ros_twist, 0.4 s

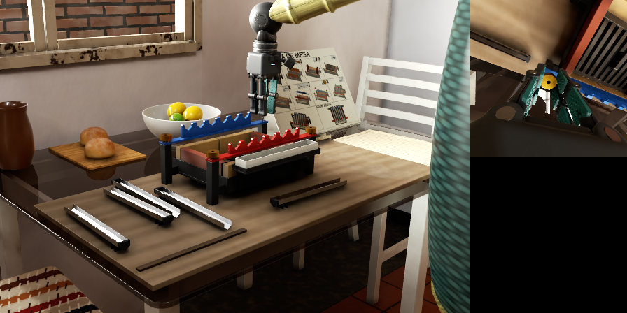R 857 -449 180, 1 0 -100, 2 100 0, 24. Base. Camera -75 756 515, 62 -73 -30, -76 -65 2

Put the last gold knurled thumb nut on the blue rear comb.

twist: {linear: {x: -0.001, y: -0.001, z: -0.013}, angular: {x: 0.00, y: 0.00, z: 0.01}}
gripper: {position: 0.000}
cmd_vel: {linear: {x: 0.000, y: 0.000}, angular: {z: 0.000}}
